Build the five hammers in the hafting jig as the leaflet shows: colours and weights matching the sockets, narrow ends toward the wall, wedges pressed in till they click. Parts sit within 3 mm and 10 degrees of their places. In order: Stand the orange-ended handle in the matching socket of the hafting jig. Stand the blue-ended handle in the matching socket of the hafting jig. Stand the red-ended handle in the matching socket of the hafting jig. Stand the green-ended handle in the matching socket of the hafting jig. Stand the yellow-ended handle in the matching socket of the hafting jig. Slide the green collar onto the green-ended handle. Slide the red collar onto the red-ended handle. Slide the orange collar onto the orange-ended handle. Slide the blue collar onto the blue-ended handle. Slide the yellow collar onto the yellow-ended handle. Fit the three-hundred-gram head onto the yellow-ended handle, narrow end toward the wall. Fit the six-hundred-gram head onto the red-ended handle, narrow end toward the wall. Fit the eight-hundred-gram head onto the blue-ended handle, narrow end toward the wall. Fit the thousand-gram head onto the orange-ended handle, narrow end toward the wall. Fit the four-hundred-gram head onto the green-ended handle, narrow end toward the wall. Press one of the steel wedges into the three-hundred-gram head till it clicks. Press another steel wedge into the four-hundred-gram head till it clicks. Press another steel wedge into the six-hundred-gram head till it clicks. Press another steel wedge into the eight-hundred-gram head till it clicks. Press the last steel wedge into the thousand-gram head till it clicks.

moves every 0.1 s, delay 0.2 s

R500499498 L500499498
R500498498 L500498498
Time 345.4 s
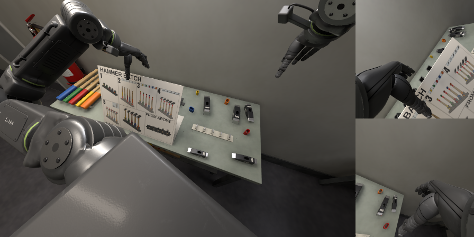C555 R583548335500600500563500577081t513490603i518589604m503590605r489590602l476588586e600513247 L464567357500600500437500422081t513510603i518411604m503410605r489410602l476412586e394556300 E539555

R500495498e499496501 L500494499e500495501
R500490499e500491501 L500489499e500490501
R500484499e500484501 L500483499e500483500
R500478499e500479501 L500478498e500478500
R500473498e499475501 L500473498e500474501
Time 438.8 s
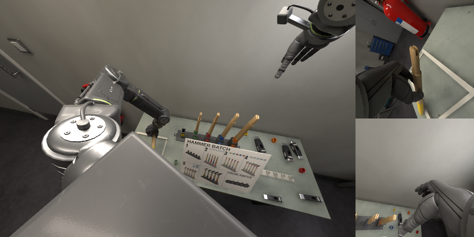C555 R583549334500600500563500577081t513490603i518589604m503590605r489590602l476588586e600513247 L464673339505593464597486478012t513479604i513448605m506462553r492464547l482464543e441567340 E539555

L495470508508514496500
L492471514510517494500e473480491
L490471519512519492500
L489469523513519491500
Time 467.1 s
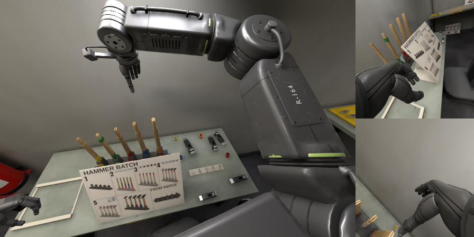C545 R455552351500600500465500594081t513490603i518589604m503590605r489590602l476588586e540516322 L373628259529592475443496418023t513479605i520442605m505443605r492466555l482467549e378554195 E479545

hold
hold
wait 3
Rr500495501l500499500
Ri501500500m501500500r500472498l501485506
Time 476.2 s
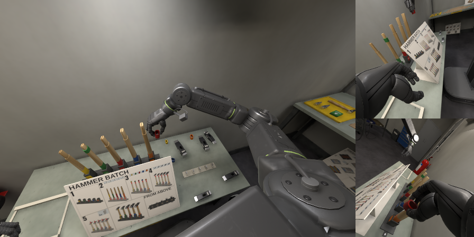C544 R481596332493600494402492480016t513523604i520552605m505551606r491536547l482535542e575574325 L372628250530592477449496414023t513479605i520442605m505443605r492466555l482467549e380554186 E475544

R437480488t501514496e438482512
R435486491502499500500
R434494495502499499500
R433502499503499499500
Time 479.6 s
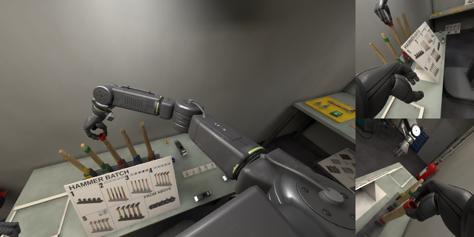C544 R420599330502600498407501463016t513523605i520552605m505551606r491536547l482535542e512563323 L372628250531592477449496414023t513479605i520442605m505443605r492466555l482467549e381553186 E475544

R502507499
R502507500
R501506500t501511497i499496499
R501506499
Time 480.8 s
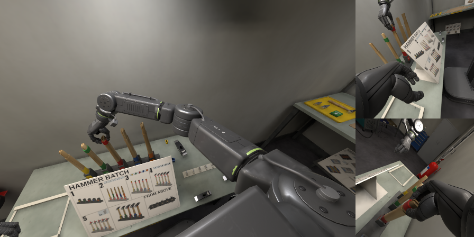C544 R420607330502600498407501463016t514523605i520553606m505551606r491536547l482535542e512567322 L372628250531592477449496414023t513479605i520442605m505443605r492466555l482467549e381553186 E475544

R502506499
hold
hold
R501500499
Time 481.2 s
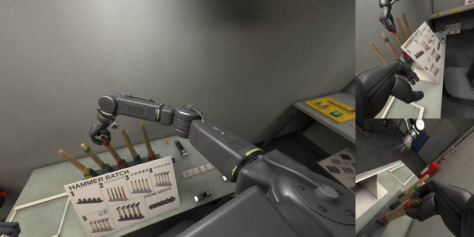C544 R420609330502600498407501463016t514523605i520553606m505551606r491536547l482535542e512569322 L372628250531592477449496414023t513479605i520442605m505443605r492466555l482467549e381553186 E475544

hold
hold
R502499500t500509498i500496499m500495498
R502498500t500504499i500498499m500498499
Rt500499500i500501500m500501500
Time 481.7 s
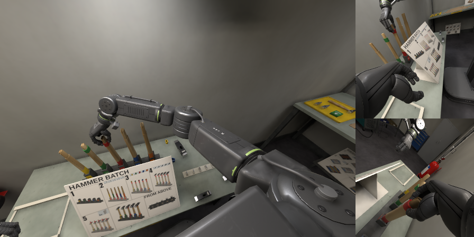C544 R420610330502600498407501463016t514523605i520553606m505551606r491536547l482535542e512569322 L372628250531592477449496414023t513479605i520442605m505443605r492466555l482467549e381553186 E475544

R502496499t500499500m500501500
R502487499t500498500i500502500m500502500
R502475499t500501500i499500500m500500499
R502463500500501500500t500498500i500502500m500502500
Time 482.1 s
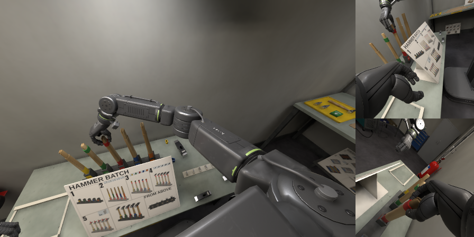C544 R420609330502600498407501463019t513522605i520554606m505553606r491536547l482535542e512569322 L372628250531592477449496414023t513479605i520442605m505443605r492466555l482467549e381553186 E475544

R504457503501503501500t500493500i500508500m500509500r500499502l500499501e503477506
R512456515501509501500t500488500i500513500m500515500r500499503l500498504e511475511
R523459528502515502500t499489500i500513500m500514500r501497504l500499503
R536470541502519503500r500499505l500500504
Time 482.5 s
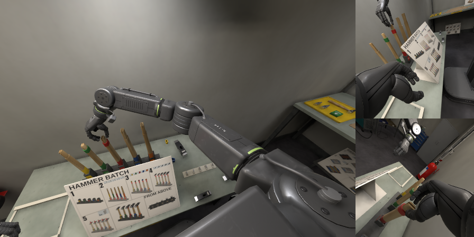C544 R421599331501600498407501464025t513519605i520557606m506556606r491536548l482535543e512564323 L372628250531592477449496414023t513479605i520442605m505443605r492466555l482467549e381553186 E475544

R546483546502519504500l501499503
R552499546502520504500r500501503l501499503
R555511543502520504500r500500502l501499502
R556522537502521504500e559514508
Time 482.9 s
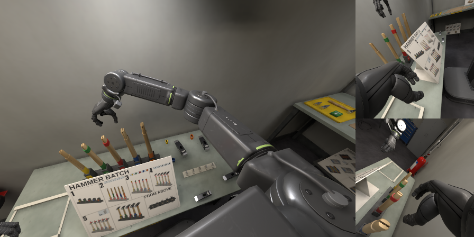C544 R430588343498600501402498483048t513509605i520570606m506570606r491534553l482533547e524559329 L372628250531592477449496414023t513479605i520442605m505443605r492466555l482467549e381553186 E475544

R556528533501522504500l500500501
R556534528500522503500
R556538525499522503500
R555542521499522503500
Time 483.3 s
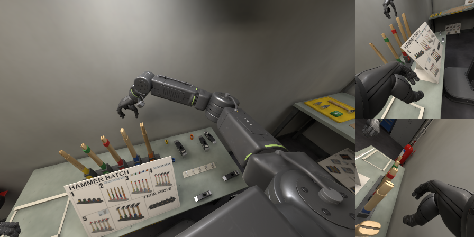C544 R449594357493600504401493508049t512508605i520570606m506570606r492534555l482532549e545564332 L372628250531592477449496414023t513479605i520442605m505443605r492466555l482467549e381554186 E475544

R554544519499523502500
R552546517499523502500
R552546516498523502500
R551548516498523502500e534514485
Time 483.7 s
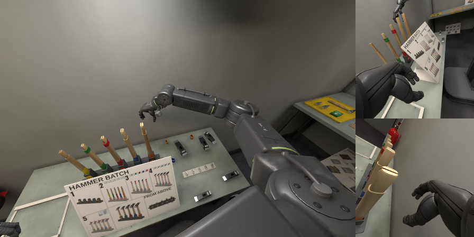C544 R465606364491599505405490531049t512508605i520570606m506570606r492534555l482533550e563571329 L372628250531592477449496414023t513479605i520442605m505443605r492466555l482467549e381554186 E475544

R551548515498523501500
R550549515498524500500
R550549515498524500500
R550549516498524500500
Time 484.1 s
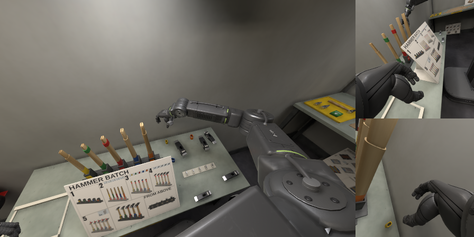C544 R484624370490599506420489559049t512508605i520570606m506570606r492534555l482533550e576576324 L372628250531592477449496414023t513479605i520442605m505443605r492466555l482467549e381554186 E475544

R550549517497524499500
R549548519497524499500
R549548521497524498500
R548547523497524498500
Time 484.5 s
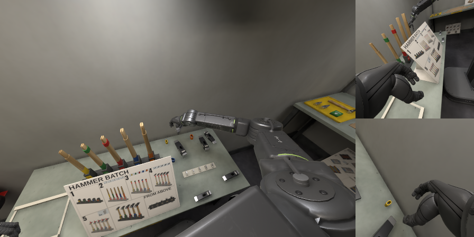C544 R501641376492600505440491579049t512508605i520570606m506570606r492534555l482533550e582582318 L372628250531592477449496414023t513479605i520442605m505443605r492466555l482467549e381554186 E475544

R547546525498524497500
R544545527498523496500
R541542528498522495500
R531536524498518496500e472513504
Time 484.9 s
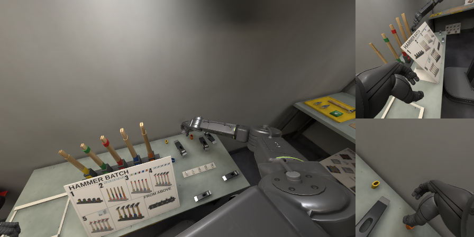C544 R518658384495600503464496593049t512508605i520570606m506570606r492534555l482533550e582588315 L372628250531593477449496414023t513479605i520442605m505443605r492466555l482467549e380554186 E475544

R521529517499513497500
R510518509500508498500
R504508504
hold
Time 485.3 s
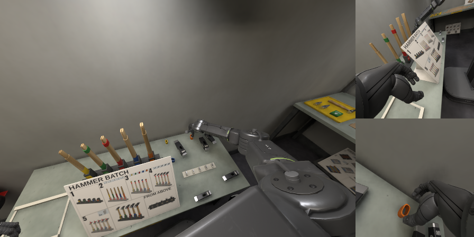C544 R530671392499600500486500599049t512508605i520570606m506570606r492534555l482533550e574593315 L372628250530593477449496414023t513479605i520442605m505443605r492466555l482467549e380554186 E475544

hold
hold
hold
hold
hold
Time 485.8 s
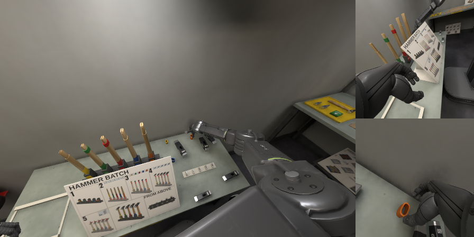C544 R531674393501600500489500599049t512508605i520570606m506570606r492534555l482533550e572594316 L372628250531592477449496414023t513479605i520442605m505443605r492466555l482467549e380554186 E475544

R499499499
hold
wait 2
R501509498500500501500
R501518497t500501500i500498500m500497500
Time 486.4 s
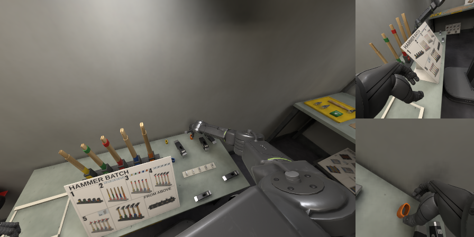C544 R530674393501600500489500599049t512508605i520570606m506570606r492534555l482533550e572594316 L372628250531592477449496414023t513479605i520442605m505443605r492466555l482467549e381554186 E475544

R502524497t500504500i500495500m500495500
R502522498m500495500
R501515499t500504500i500495500m500494500
R501507499500499500500t500504500i500494500m500494500
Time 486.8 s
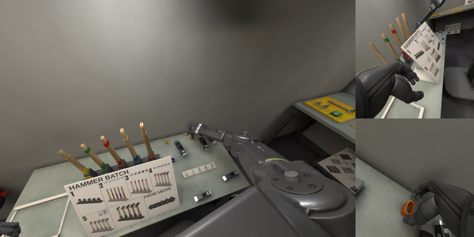C544 R530679393500600500489500599044t512510605i520567606m506566606r492534555l482533550e569596315 L372628250531592477449496414023t513479605i520442605m505443605r492466555l482467549e380554186 E475544

Rt500504500m500494500
Rt500504500i500494500m500494500
Rt500505500i500494500m500494500
R500498499t500500499i500494500m500499500
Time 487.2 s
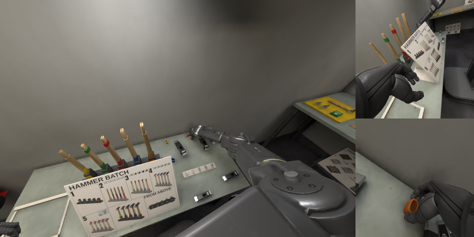C544 R531682392500600500489500599034t513514605i520561606m506560606r492534555l482533550e566598315 L372628250531592477449496414023t513479605i520442605m505443605r492466555l482467549e381554186 E475544

R500489498i500494500m500500499
R500481496501499501500t500508499i500498499m500495498
R497480489504494502500t501515498i499497498m500493498r500500498l500501498
R493485481508488504500t501515498l501500498
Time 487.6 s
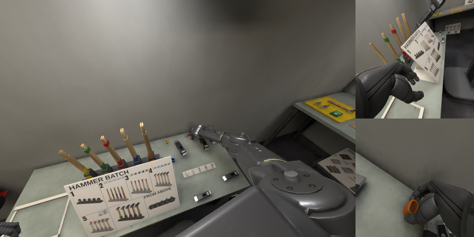C544 R531681392500600500489500599031t512513604i520555606m506558606r492534555l482533550e567597315 L372628250531592477449496414023t513479605i520442605m505443605r492466555l482467549e381554186 E475544

R489488476510483506500t501514498i499495499m499492498r500500497l501500498
R487487476510481507500t501515497i499494499m499491497l501500498
R485483480509479507500r500500498
R483477484507478508500r500500498l500500498
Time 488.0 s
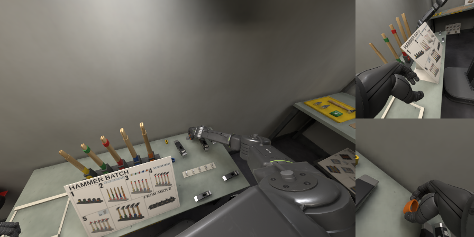C544 R528675387495599509475490596028t513516605i520555605m505558606r492534553l483533548e577596312 L372628250531592477449496414023t513479605i520442605m505443605r492466555l482467549e380554186 E475544

R480468488505478508500m500490496r500500498l500500498
R476459492503478508500r500500498
R473450496501479508500e508454525
R472443499499481507500t499515497m500491497r500501498l500501498e501442532
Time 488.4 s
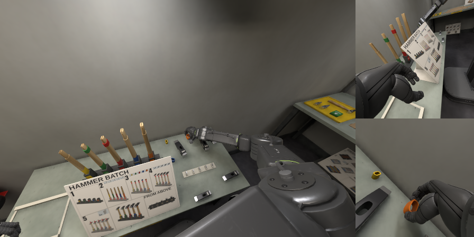C544 R521667382484598515453479586028t513516605i520555605m505558606r492534550l482533545e585593310 L372628250531592477449496414023t513479605i520442605m505443605r492466555l482467549e380554186 E475544

R473439501497485505500e495434534
R473437502495488504500e489430531
R474436501494492502500e484429527
R474435500493495501500r500501499l500501500e482434521
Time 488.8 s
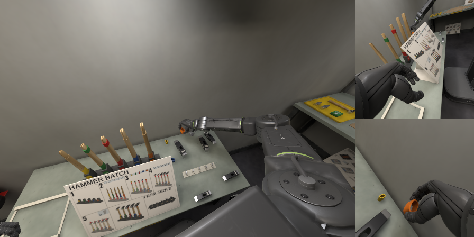C544 R510647382474596510438476574028t513516605i520555605m505558606r492534548l482534543e586576318 L372628250531592477449496414023t513479605i520442605m505443605r492466555l482467549e380554186 E475544

R473436498493498499500e486447513
R471436495493500499500e488459507
R469437490494501498500e488467506
R469438487494503497500
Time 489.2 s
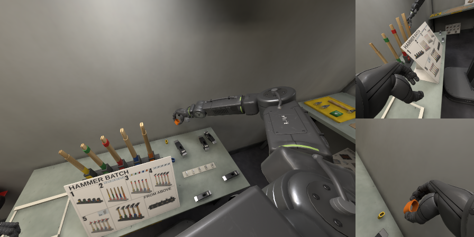C544 R501626382473596501434481573028t513516605i520555605m505558606r492535547l482535543e582555326 L372628250531592477449496414023t513479605i520442605m505443605r492466555l482467549e381554186 E475544

R468440483494506495500
R467442480495508495500
R466445475496510494500e476467504
R466447471497511493500
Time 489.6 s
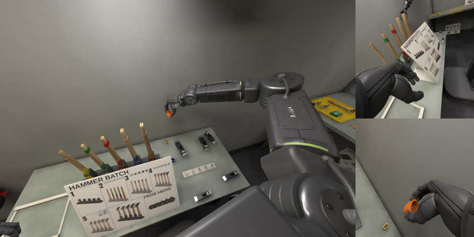C544 R491608378476597496436487576028t513516605i520555605m505558606r492535547l482535543e579544327 L372629250531592477449496414023t513479605i520442605m505443605r492466555l482467549e380554186 E475544

R465452465498513492500
R464456460498515491500
R464465454500516490500
R464474450501517490500e445465497
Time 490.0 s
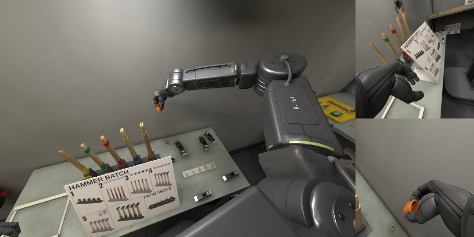C544 R480589369483598494446495584028t513516605i520555605m505558606r492535547l482535543e571532328 L372628250531592477449496414023t513479605i520442605m505443605r492466555l482467549e381554186 E475544

R466492448503516490500e440467493
R471509452503514491500e440476492
R481522465503509493500e453491495
R490525480e470502499
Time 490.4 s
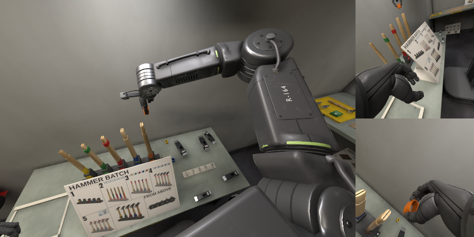C544 R466581351495600498465500594028t513516605i520555605m505558606r492535547l482535543e554520328 L372628250531592477449496414023t513479605i520442605m505443605r492466555l482467549e381554186 E475544

R498518492e485506501
Rt499514497m500490496r500501499
R502502499
R501500498500500500500
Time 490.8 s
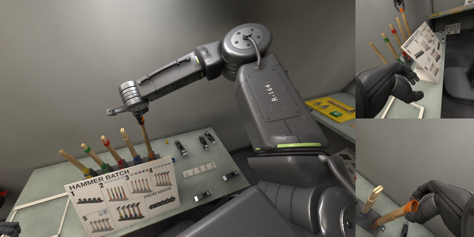C544 R462588344500600500471500596028t513516605i520555605m505558606r492535547l482535543e542518327 L372628250531592477449496414023t513479605i520442605m505443605r492466555l482467549e381553186 E475544

hold
R501499499
hold
hold
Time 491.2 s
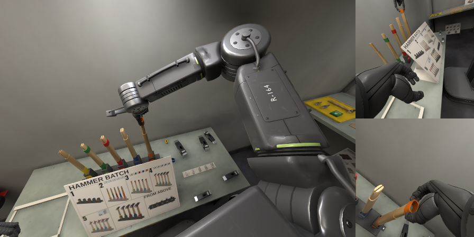C544 R462588344500600500471500596028t512516605i519554605m505558606r492536547l482535543e541519327 L372628250531592477449496414023t513479605i520442605m505443605r492466555l482467549e381553186 E475544

R503499500
R503499500
R503499500
hold
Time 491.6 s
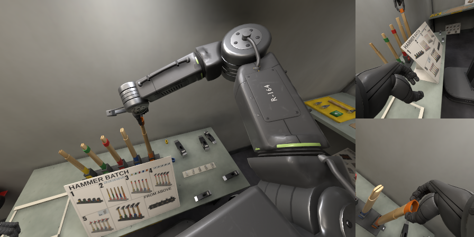C544 R462588344500600500471500596028t512516605i519554605m505558606r492536547l482535543e541518327 L372628250531592477449496414023t513479605i520442605m505443605r492466555l482467549e381553186 E475544

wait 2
R501499498501495499500
R499499498502489499500
R499501498503489499500
R500504499
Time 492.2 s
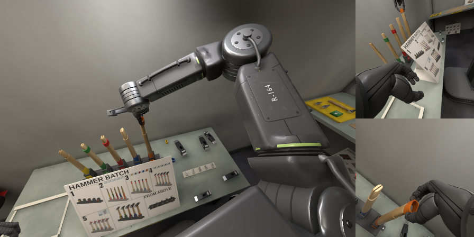C544 R462588344500600500470500595028t512516605i519554605m505558606r492536547l482535543e542518327 L372628250531592477449496414023t513479605i520442605m505443605r492466555l482467549e381553186 E475544

R502506499
R502507499
R501507499
R501507499
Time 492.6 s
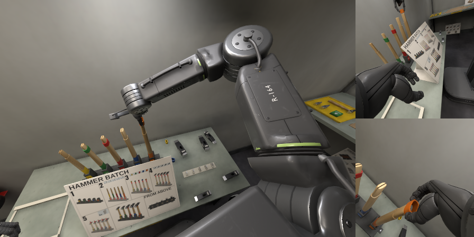C544 R462589344501600503461498592028t512516605i519554605m505558606r492536547l482535543e543519327 L372628250531592477449496414023t513479605i520442605m505443605r492466555l482467549e381553186 E475544

R502499499
hold
hold
hold
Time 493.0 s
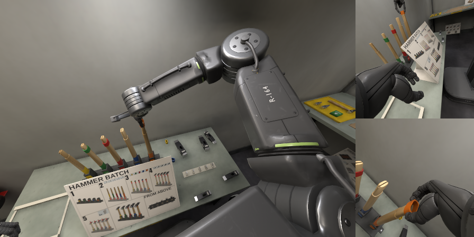C544 R462591344501600503461498592028t512516604i519554605m505558605r492536547l482535543e542520328 L372628250531592477449496414023t513479605i520442605m505443605r492466555l482467549e381554186 E475544

hold
R501499500
hold
R501496500
R501492499
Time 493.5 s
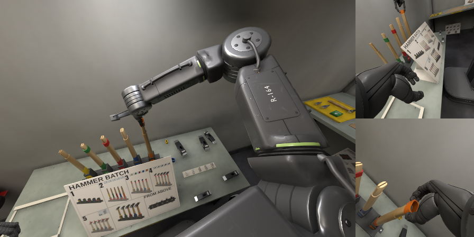C544 R462590344501600503461498592028t512516604i519554605m505558605r492536547l482535543e543520327 L372628250531592477449496414023t513479605i520442605m505443605r492466555l482467549e381553186 E475544

R501492499
hold
hold
hold
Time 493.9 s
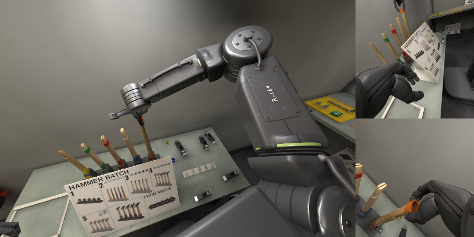C544 R462588344501600503461498592028t512516604i519554605m505558605r492536547l482535543e543519327 L372628250531592477449496414023t513479605i520442605m505443605r492466555l482467549e381553186 E475544

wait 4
R501500499
hold
Rt501515497
hold
hold
hold
